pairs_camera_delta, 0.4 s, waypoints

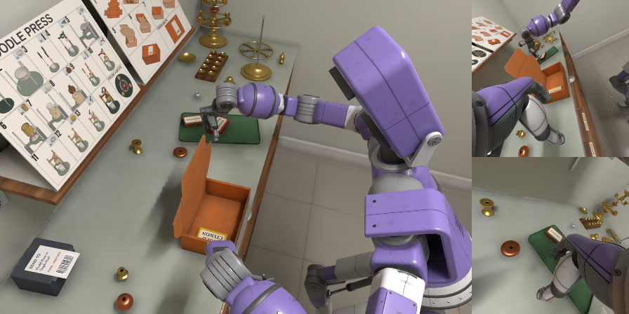R -90 -90 1369, -2 80 60, -41 -55 73, 70, tips 15 4 124, 21 89 126, 4 89 125, -12 90 122. L -27 271 858, -8 71 69, 9 70 -71, 75, tips 15 -2 124, 21 -92 125, 4 -91 125, -13 -92 122. Base. Camera 1000, 8 -71 -69

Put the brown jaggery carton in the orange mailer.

R: position x=+0 y=+1 z=+0 rotation rx=+0.1 ry=+0.0 rz=+0.0 grip=+1 thumb thumb_x=+0 thumb_y=+0 thumb_z=+1 index index_x=+0 index_y=+0 index_z=+0 middle middle_x=+0 middle_y=+0 middle_z=+0 ring ring_x=+0 ring_y=+0 ring_z=+0 | L: position x=+0 y=+0 z=+0 grip=+1 thumb thumb_x=+0 thumb_y=+0 thumb_z=+0 index index_x=+0 index_y=+0 index_z=+0 middle middle_x=+0 middle_y=+0 middle_z=+0 ring ring_x=+0 ring_y=+0 ring_z=+0 | base forward=+12 left=-18 turn_left=+0.0
